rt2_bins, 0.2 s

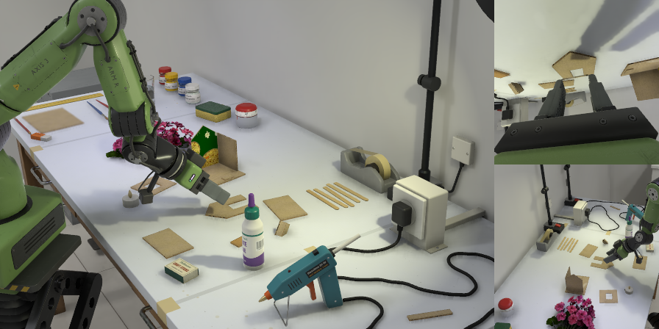R 239 -391 48, 52 -50 -69, 70 72 0, 41. Camera -997 -800 686, 88 24 -41, 25 -97 -4

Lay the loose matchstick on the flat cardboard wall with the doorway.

0 137 121 120 127 129 127 148
